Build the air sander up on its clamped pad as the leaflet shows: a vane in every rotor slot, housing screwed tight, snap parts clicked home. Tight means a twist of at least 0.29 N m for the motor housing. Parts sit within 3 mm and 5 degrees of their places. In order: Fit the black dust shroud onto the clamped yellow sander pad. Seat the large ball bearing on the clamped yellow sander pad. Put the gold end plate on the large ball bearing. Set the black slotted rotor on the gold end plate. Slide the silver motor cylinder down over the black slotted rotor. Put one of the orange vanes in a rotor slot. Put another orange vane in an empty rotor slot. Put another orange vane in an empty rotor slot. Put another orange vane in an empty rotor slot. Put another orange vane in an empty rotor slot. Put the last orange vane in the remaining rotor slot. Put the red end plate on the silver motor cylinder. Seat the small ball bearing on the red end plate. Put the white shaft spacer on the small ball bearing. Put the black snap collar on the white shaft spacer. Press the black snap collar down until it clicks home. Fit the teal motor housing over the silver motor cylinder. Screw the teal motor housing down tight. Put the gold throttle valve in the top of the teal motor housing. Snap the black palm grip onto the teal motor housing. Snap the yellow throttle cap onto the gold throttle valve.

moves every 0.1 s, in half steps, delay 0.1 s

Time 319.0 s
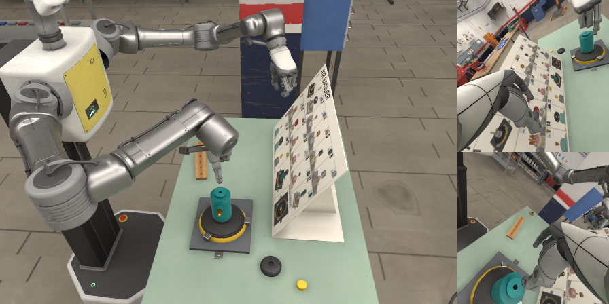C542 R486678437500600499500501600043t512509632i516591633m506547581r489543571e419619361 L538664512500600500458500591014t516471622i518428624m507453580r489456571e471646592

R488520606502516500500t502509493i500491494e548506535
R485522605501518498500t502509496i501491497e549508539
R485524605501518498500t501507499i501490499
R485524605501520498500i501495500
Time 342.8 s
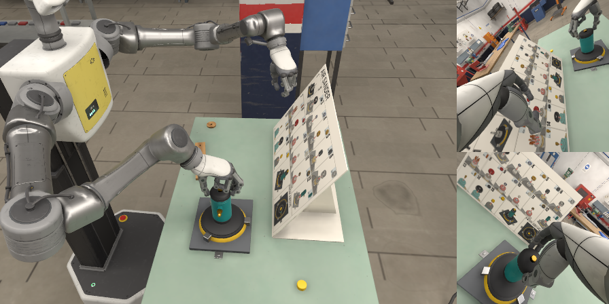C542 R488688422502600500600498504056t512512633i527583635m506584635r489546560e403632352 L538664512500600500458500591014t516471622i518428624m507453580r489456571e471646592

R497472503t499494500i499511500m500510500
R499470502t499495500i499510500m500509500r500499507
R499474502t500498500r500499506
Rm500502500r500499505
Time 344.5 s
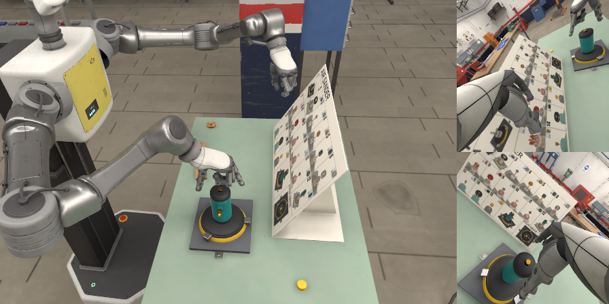C542 R488681422502600500600498504073t509490633i516611634m507547581r489544571e403628352 L538664512500600500458500591014t516471622i518428624m507453580r489456571e471646592

R501476498t501508501i500493501
R511468487t502510501i500490501
R524476473500502500500t502510500i500490500
R539492457502506500500t502509499i500491499
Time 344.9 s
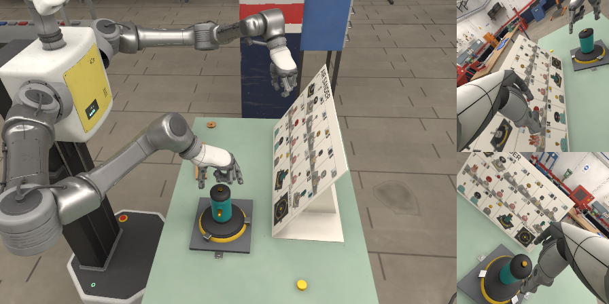C542 R489677421502600500600498504061t510498634i516603636m507547580r489544571e402626352 L538664512500600500458500591014t516471622i518428624m507453580r489456571e471646592

R553508441504508499500t502509497i500490496
R563524431504510501500t502509493i500490492
R564534426506512500500t502509491i500490490
R564540428506514499500t502509491i500491492e518522508
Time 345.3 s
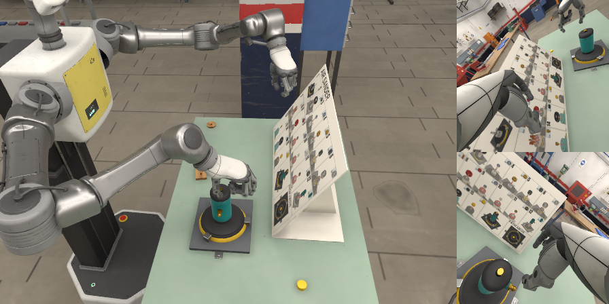C542 R500679409501600503600499499041t512511631i516589631m507547580r489544571e403627352 L538664512500600500458500591014t516471622i518428624m507453580r489456571e471646592

R562544429507516496500t502509495i501491496
R563546431507516496500t501507498i500496499
R562548429506516499500t501505499i501497500
R562548429506516499500t499499502i501495498m500500499r500500499
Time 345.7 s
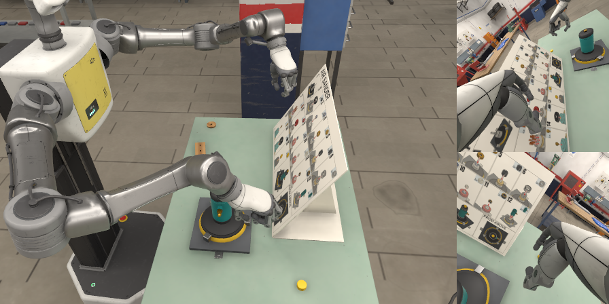C542 R514688393502600509599499488024t515522623i517578624m507547580r489544571e406632354 L538664512500600500458500591014t516471622i518428624m507453580r489456571e471646592

R563550431505516497500t499493502i500499500m500500499r500499500
R561552433505516497500t500497499m501500500r500500501
R560554435505514497500t500502498m500500501r500500501
R553554441503512495500
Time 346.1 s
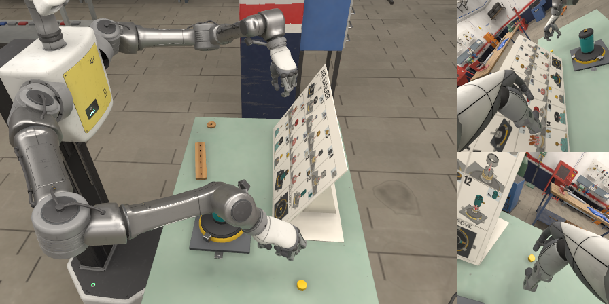C542 R528700378503599514597500477027t514519624i517576623m507547580r489543571e414639358 L538664512500600500458500591014t516471622i518428624m507453580r489456571e471646592

R543554450501510496500i500499500
R530548464500508498500t501510498i502490497m500500498r500500498e540528535
R518538481500504498500t500501500i500500499m500500499r500500499
R509522494t500500501i500503500
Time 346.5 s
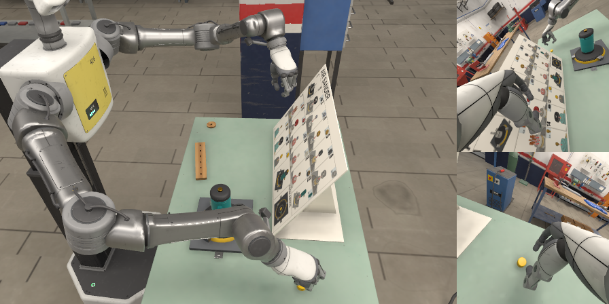C542 R538711366505598517595500470020t515525622i518574623m507547580r489543571e422646365 L539664512500600500458500591014t516471622i518428624m507453580r489456571e471646592

R500510500m500500501r500500501
Rt500499500
hold
hold
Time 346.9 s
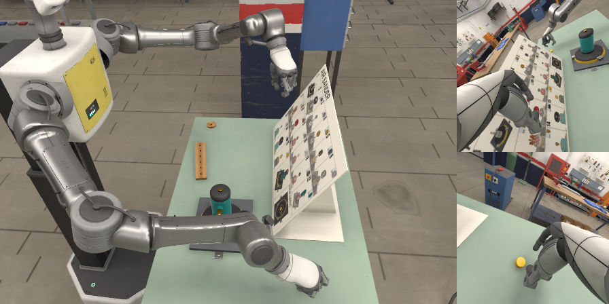C542 R540715365506598516595499470021t515524623i517577623m507547580r489543571e424648366 L538664512500600500458500591014t516471622i518428624m507453580r489456571e471646592

R501516510
R502532518
R501538520
R500536516500502498500
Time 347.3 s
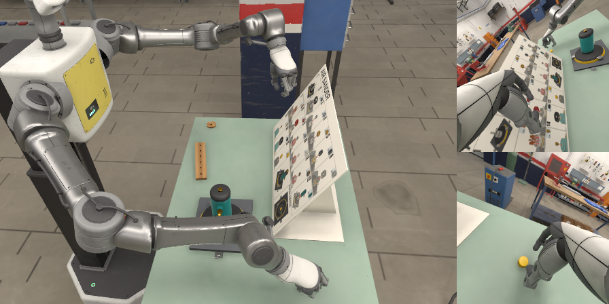C542 R540717366506598516595499470021t515524622i518577623m507547580r489543571e425650368 L538664512500600500458500591014t516471622i518428624m507453580r489456571e471646592

R499532511
R498524509
R497512505
hold
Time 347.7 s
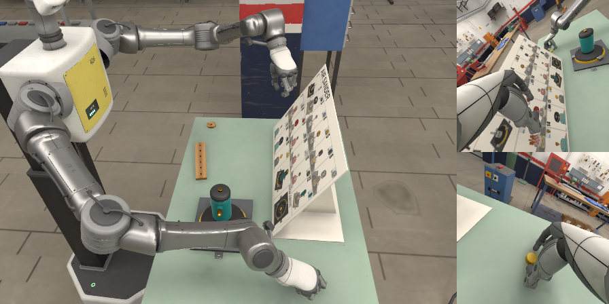C542 R541726369507598516595498469021t515524622i518577623m507547580r489543571e426655370 L538664512500600500458500591014t516471622i518428624m507453580r489456571e471646592

hold
Rt500502500i499499500
Rt501505500i500496501
hold
Rt501505500i501495500
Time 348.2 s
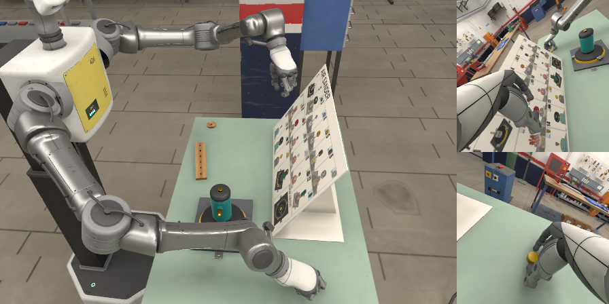C542 R541726369507598516595498469019t516526622i517576623m507547580r489543571e426655370 L538664512500600500458500591014t516471622i518428624m507453580r489456571e471646592

Rt501505500i501495500
Ri501495500
Rt500501500i500498500
Rt500503499i500497498m500500499r500500499
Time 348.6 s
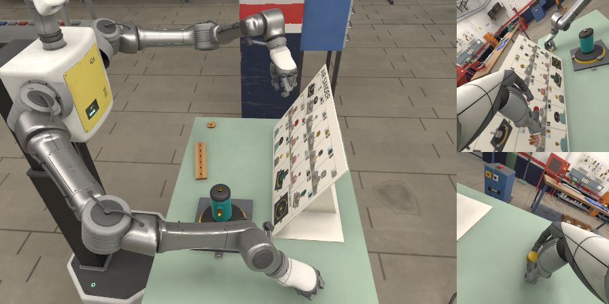C542 R541726369507598516595498469011t517531622i518571624m507547580r489543571e426655370 L538664512500600500458500591014t516471622i518428624m507453580r489456571e471646592

Rt501507498i501493497m500500497r500500497
Rt501510497i502490496m500500496
Rt500509497r500500497
Rt501510498m500500497r500500497
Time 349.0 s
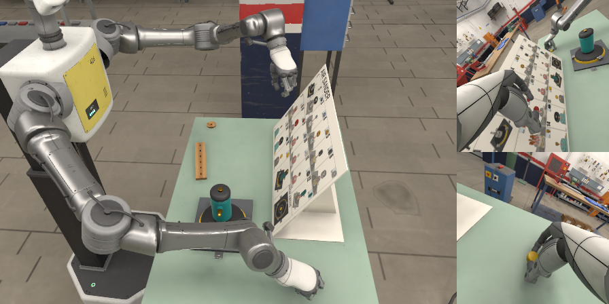C542 R541726369507598516595498469010t517532622i518569623m507547577r489543569e426655370 L538664512500600500458500591014t516471622i518428624m507453580r489456571e471646592

Rt501510498m500500497r500500497
Rt501510498m500500497r500500497
Rt501509497m500500497r500501497
R499496502
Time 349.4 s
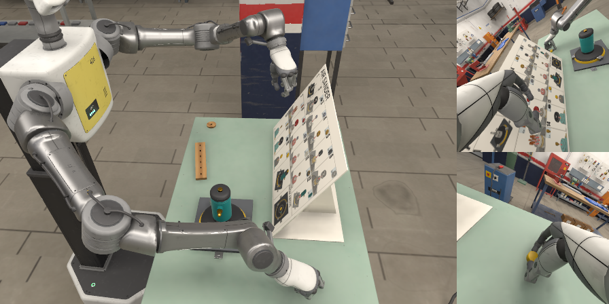C542 R541726369507598516595498469009t517533622i519569623m507547573r489544565e426655370 L538664512500600500458500591014t516471622i518428624m507453580r489456571e471646592

R499484502t501509497m500500497r500501497
R497468503
R491452506t501509498m500501497r500501498
R484440512
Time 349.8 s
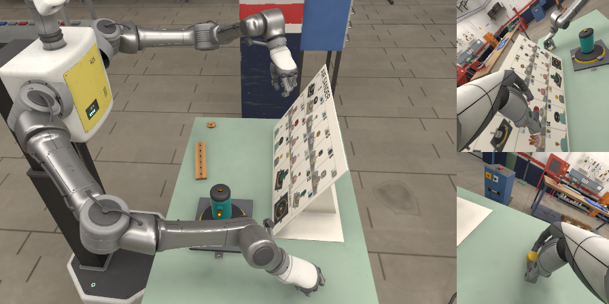C542 R541723369507598516595498469009t517533622i519569623m507547570r489545562e425654369 L539664512500600500458500591014t516471622i518428624m507453580r489456571e471646592

R475426523e483458475
R463420534t501509497m500501499r500501499
R450422548
R442430556
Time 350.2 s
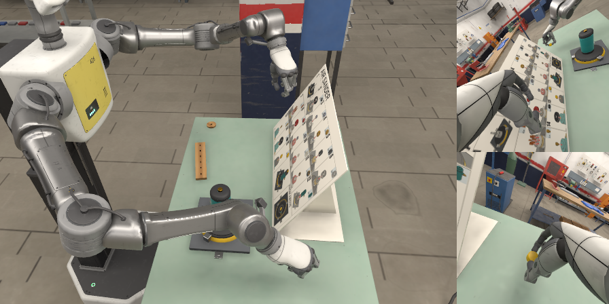C542 R535707375508598515595497469010t517533622i519569623m507549568r489546560e420646363 L538664512500600500458500591014t516471622i518428624m507453580r489456571e471646592

R439438561
R434446564
R432454567
R431458569
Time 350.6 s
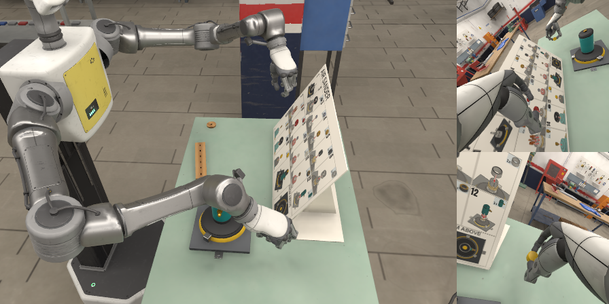C542 R522694388508598515595497468010t517533622i519569623m507549568r489546560e410639356 L538664512500600500458500591014t516471622i518428624m507453580r489456571e471646592

R429460569501498504500e481472488
R429460569
R429460569
R427464570
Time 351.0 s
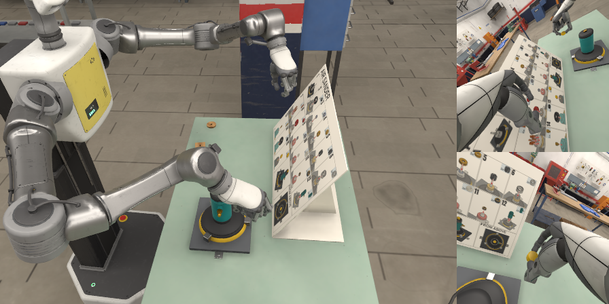C542 R509687400508599515595497469010t517533622i519569623m507549568r489546560e404634353 L538664512500600500458500591014t516471622i518428624m507453580r489456571e471646592

R429470569
R432476567
R442486558
R454498547
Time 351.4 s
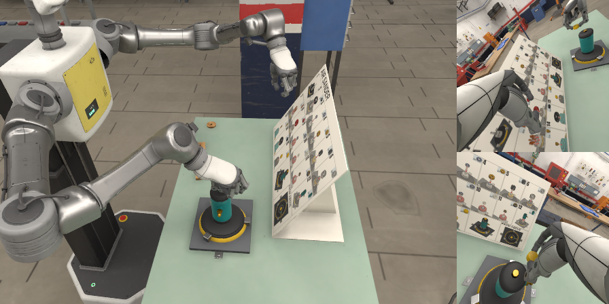C542 R493680416508598516595498469010t517533622i519569623m507549568r489546560e401631351 L538664512500600500458500591014t516471622i518428624m507453580r489456571e471646592

R469510531
R484514517e509506504
R492510508
hold
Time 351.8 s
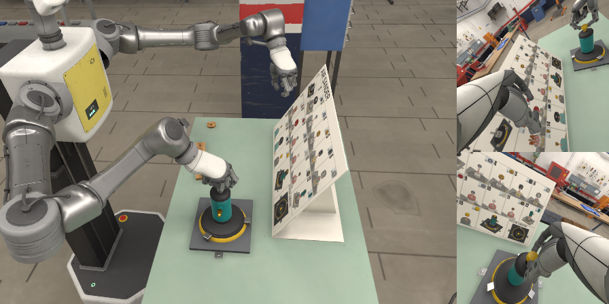C542 R487682422507599516595498469010t517533622i519569623m507549568r489546560e402633352 L538664512500600500458500591014t516471622i518428624m507453580r489456571e471646591

hold
hold
R496502501
R496504501498500499500
R496508501
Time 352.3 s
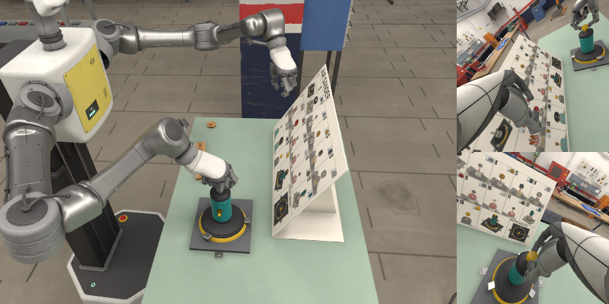C542 R487682422507599516595499469010t517533622i519569623m507549568r489546560e402633352 L538664512500600500458500591014t516471622i518428624m507453580r489456571e471646591

R496510501498500499500
R498510500
R499508502
hold
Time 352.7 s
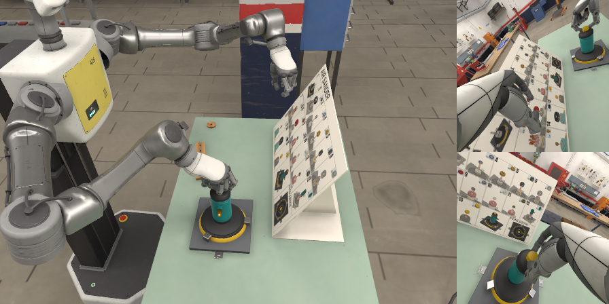C542 R487685422507599514595497469010t517533622i519569623m507549568r489546560e402635352 L538664512500600500458500591014t516471622i518428624m507453580r489456571e471646591

hold
hold
R496502501t502516495i502485494m500499501r500500501
R496504501t503524490i504477488
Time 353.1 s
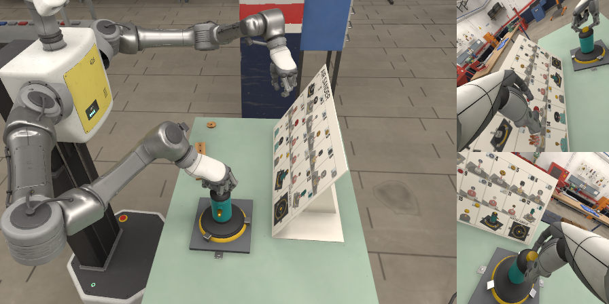C542 R487686422507599514595497469010t517533622i519569623m507549568r489546560e402635352 L538664512500600500458500591014t516471622i518428624m507453580r489456571e471646591

R499506502t503525490i504476487
R499508502t503525490
R498510500t503524491m500501499r500500499
R498512500t503524491
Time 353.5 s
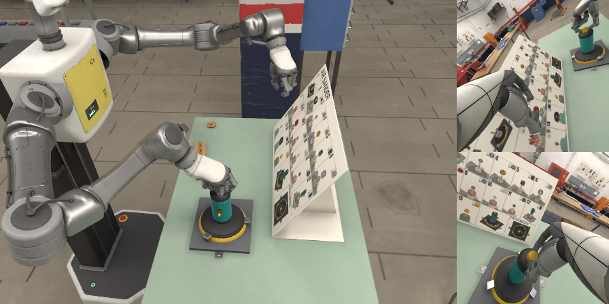C542 R487687422508599514595497469008t517534621i518569623m507548568r489546561e402636352 L538664512500600500458500591014t516471622i518428624m507453580r489456571e471646591

Rt503524491
Rt503524492
R496504501t503524492i504476489
R496500501t503524492
R499496502t503524491i504476488
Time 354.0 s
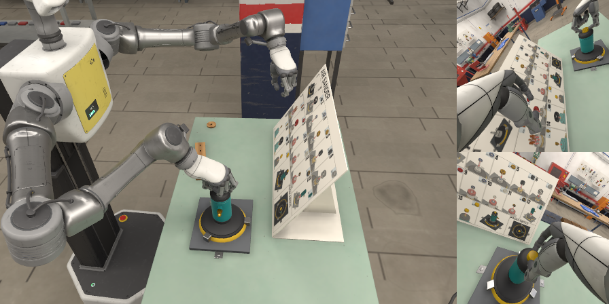C542 R487687422508599514595497469009t517534621i519569623m507549567r489546560e402636352 L538664512500600500458500591014t516471622i518428624m507453580r489456571e471646591

R499494502t503524491
Rt503524490
Rt503524490
Rt503525490
Rt503525491
Rt502519493i503481491
Rt501506498i501493498
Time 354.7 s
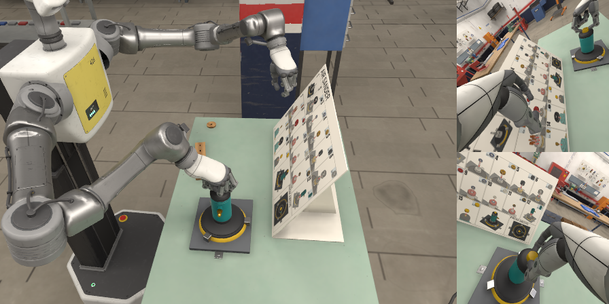C542 R487686422507599514595497469009t517534621i518569623m507549567r489546560e402636352 L538664512500600500458500591014t516471622i518428624m507453580r489456571e471646591

R496498501t500500499i501500500
Rt500499500
R497496503i500500499
Rt500499500i500500499
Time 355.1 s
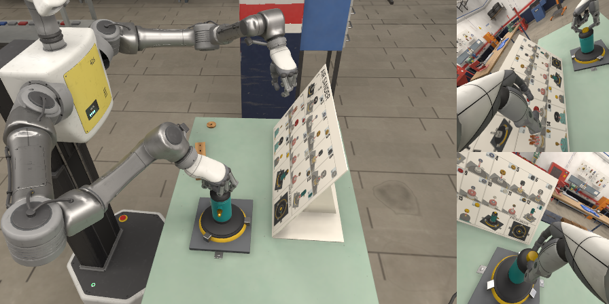C542 R487686422507599514595497469011t517532621i518571624m507549567r489546560e402636352 L538664512500600500458500591014t516471622i518428624m507453580r489456571e471646592

R498494500t500497499i500502499
R498480500t499494500i499505500m500499504r500499503
R496464499t500498500i499502500m500499506r500498505
R491448490t499496501i499504500m500500506r500499506
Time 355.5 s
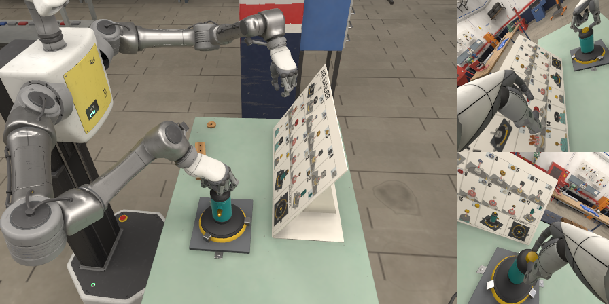C542 R487684422507599514595497469016t516529621i518573623m507549568r489546561e402635352 L538664512500600500458500591014t516471622i518428624m507453580r489456571e471646592

R484436477t499494501i499506500m500500506r500499506
R473436457t499493500m500499506r500499505
R462440439t499495500m500499505r500499504e425430482
R455448427
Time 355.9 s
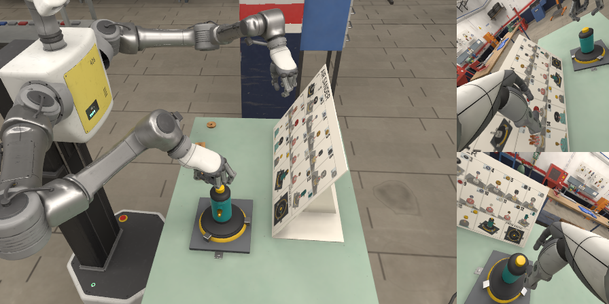C542 R484673416508599514595497469025t515523622i517580623m507548577r489544569e395625349 L539664512500600500458500591014t516471622i518428624m507453580r489456571e471646591

R452456423
R456468431m500500501r500500501
R465476443
R475484457
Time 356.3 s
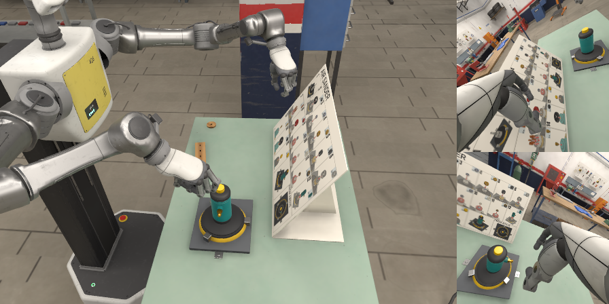C542 R474663401508599514595497469027t515520622i517581623m507547580r489544571e374609347 L538664512500600500458500591014t516471622i518428624m507453580r489456571e471646592

R482488471
R491492488
R496496499
hold
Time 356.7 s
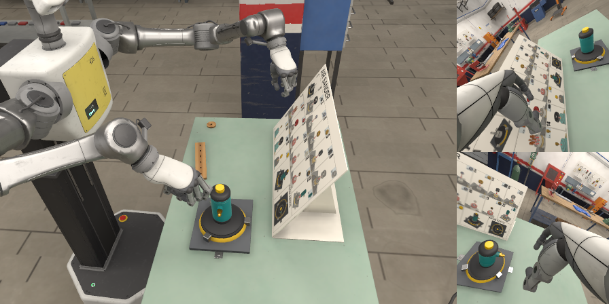C542 R470661394507599515595497469027t515520622i517581623m507547580r489544571e365603348 L538664512500600500458500591014t516471622i518428624m507453580r489456571e471646591

hold
hold
hold
hold
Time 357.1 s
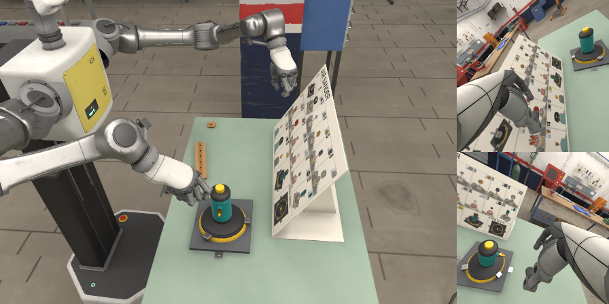C542 R470661394507599514595497469027t515520622i517581623m507547580r489544571e365603348 L538664512500600500458500591014t516471622i518428624m507453580r489456571e471646591

hold
hold
hold
hold
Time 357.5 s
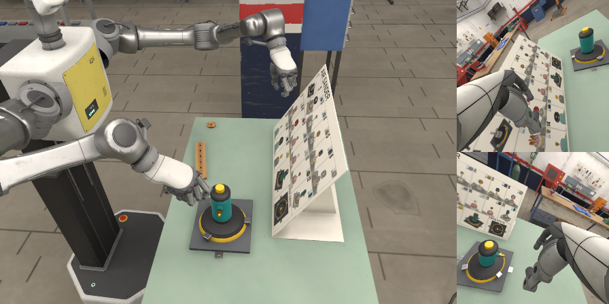C542 R470661394507599514595497469027t515520622i517581623m507547580r489544571e365603348 L538664512500600500458500591014t516471622i518428624m507453580r489456571e471646591

done
